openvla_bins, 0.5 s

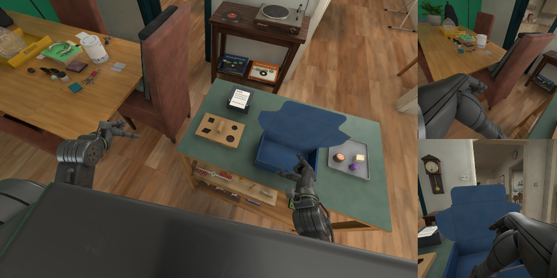R 280 89 596, -30 -33 89, 78 -62 3, 60, tips 13 -11 103, 13 88 104, 5 36 64, -9 34 58, -18 32 54. L -285 -34 609, 57 -6 82, 73 50 -47, 81, tips 13 10 103, 18 -89 104, 3 -89 105, -11 -90 102, -24 -88 86. Base. Camera 724, 0 -50 -87

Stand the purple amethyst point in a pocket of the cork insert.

161 126 126 138 138 156 127 128 140 129 128 116 129 128 129 127 127 129 127 128 127 126 128 128 128 128 128 128 255 128 128 128 128 128 128 128 128 128 128 128 128 128 128 128 128 128 128
